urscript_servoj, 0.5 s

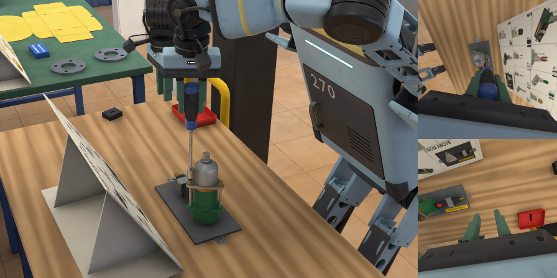R joints 134 56 -109 116 102 -85 57, 435 -269 212, 0 0 -100, 0 -100 0, 31. L joints 152 4 -120 80 135 -77 125, 489 2 314, 1 1 -100, 91 -40 0, 29. Torso joints 451. Base. Camera 924 925 849, -39 -76 -51, -89 45 2
servoj([2.3442, 0.9806, -1.9015, 2.0294, 1.7721, -1.4781, 1.0030]) # right
rq_move(183) # right
servoj([2.6445, 0.0737, -2.1025, 1.4012, 2.3570, -1.3390, 2.1887]) # left
rq_move(188) # left
set_torso([0.451])
set_base([0.000, 0.000, 0.0000])

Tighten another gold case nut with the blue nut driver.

servoj([2.3473, 0.9812, -1.9000, 2.0297, 1.7737, -1.4805, 1.0030]) # right
servoj([2.6012, 0.0940, -2.0580, 1.4203, 2.2902, -1.3453, 2.2075]) # left
rq_move(255) # left
set_torso([0.450])
